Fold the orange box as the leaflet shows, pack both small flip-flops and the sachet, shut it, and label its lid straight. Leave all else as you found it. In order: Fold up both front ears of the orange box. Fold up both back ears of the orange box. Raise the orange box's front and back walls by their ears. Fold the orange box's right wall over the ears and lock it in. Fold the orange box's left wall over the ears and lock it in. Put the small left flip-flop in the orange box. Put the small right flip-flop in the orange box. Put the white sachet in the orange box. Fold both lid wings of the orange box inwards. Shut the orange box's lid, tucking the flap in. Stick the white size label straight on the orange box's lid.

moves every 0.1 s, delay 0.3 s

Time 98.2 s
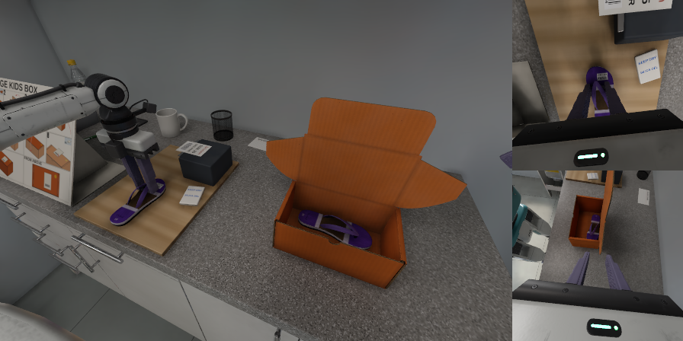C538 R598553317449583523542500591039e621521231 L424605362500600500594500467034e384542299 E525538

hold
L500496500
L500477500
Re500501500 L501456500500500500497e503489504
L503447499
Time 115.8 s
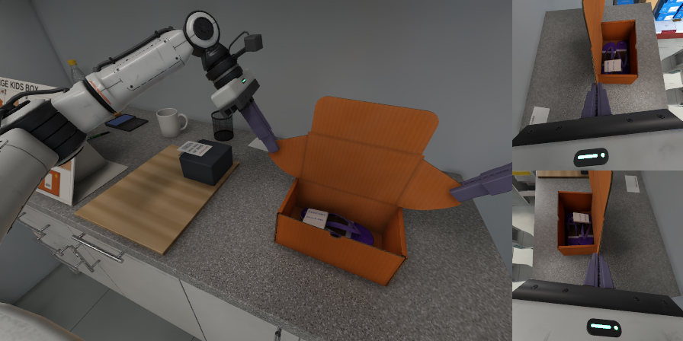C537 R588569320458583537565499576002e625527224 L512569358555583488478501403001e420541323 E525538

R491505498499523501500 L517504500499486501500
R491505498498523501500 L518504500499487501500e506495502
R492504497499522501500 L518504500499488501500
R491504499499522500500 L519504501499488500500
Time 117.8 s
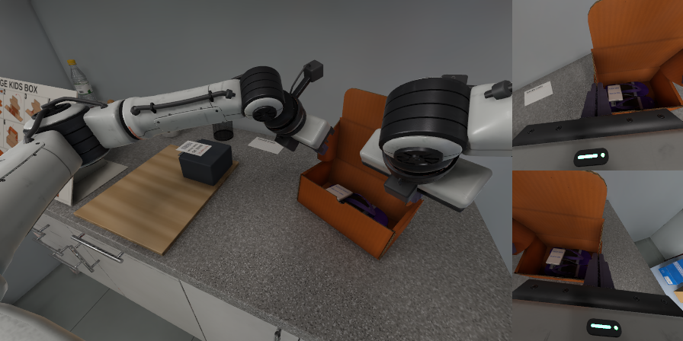C538 R572573324555572542560500420002e596504252 L540574364558564550566499425001e429543325 E525538

R495516495512497482500 L495515498506502492518
R497509497507497487500 L496510498502502496500
L499504499499501501500
R501501501501500498500
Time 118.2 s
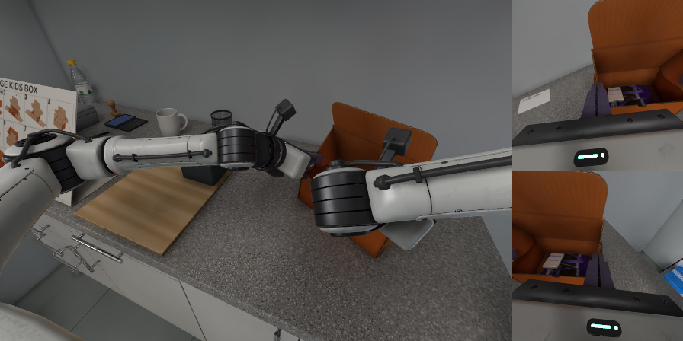C538 R569580323571550550556503417002e582506262 L538580363570543557563499423002e417553321 E525538

L500500500
hold
hold
hold
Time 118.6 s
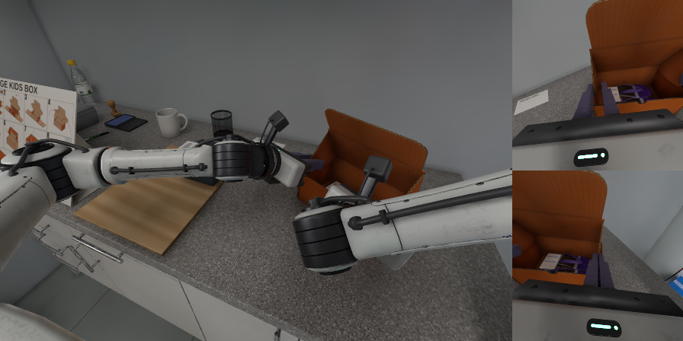C538 R568581322573543553558502419002e576509265 L538581363571541556563498422019e415557319 E525538

L485489488500501501534
L471478478501504503500
L476473482502512509500
L488473490504520515500
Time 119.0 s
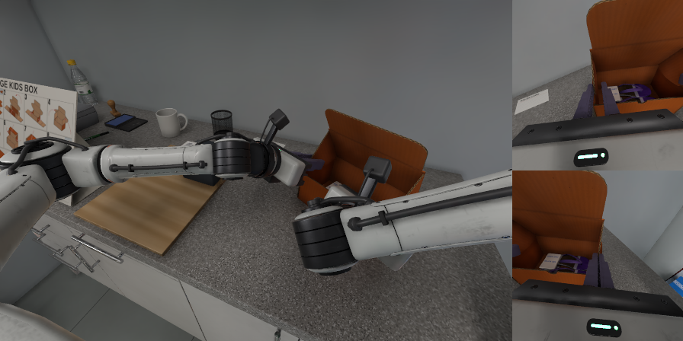C538 R568581322573543553558502419002e576509265 L537581362571543556562498422019e415556319 E525538

L494472494505524517500
L494471495505525517500
L493469495505526518500
L494468494505527520500
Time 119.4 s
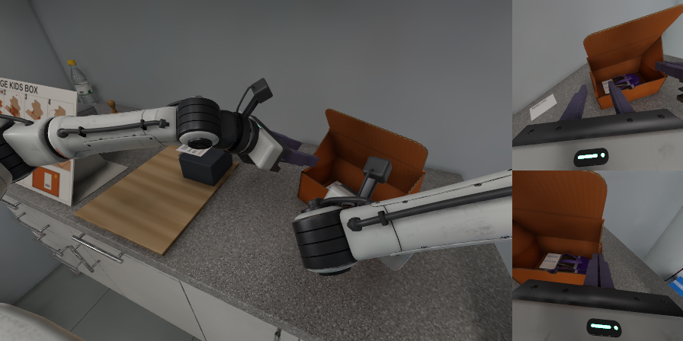C538 R569581322573542553558502419002e576509265 L528569355574552543544511411053e405544316 E525538

R500500500500500500500 L498467493507529521500
L508467495509530520500
L522467498511529518500
L537469501514528516500
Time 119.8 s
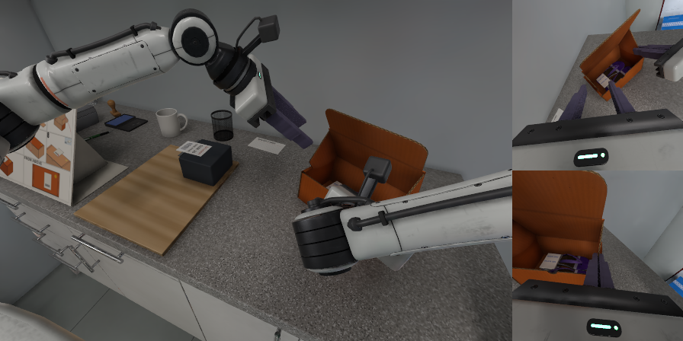C538 R569581322573542553558502419002e576509265 L525555353569570519500525403053e409532318 E525538

L544472503515525514500e577464497
L540477504513521512500e569468488
L534480505512518510500
R500500500 L532487504510515508500
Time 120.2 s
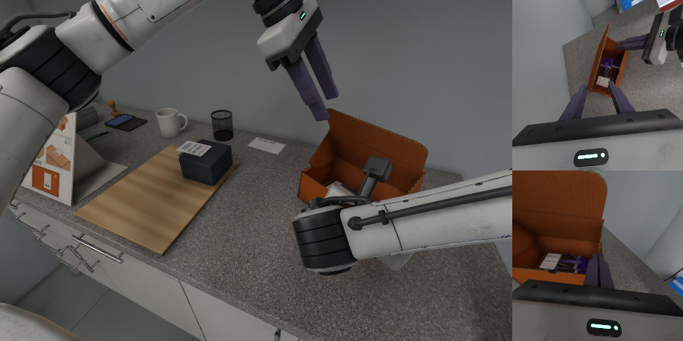C538 R569581322573543553558502419002e576509265 L537540352553585505452535420053e435519323 E525538

L532504496506510505500
L531520490503504503500
L525527487501501502500
L515527486500500502500
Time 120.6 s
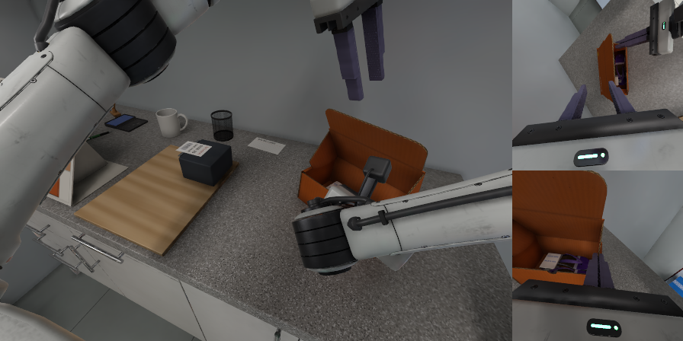C538 R569581322573543553558502419002e576509265 L553533353541591505427536442053e465507316 E525538

L500524486
L488521488e471509515
L486523491e473509513
L489528494498500501500
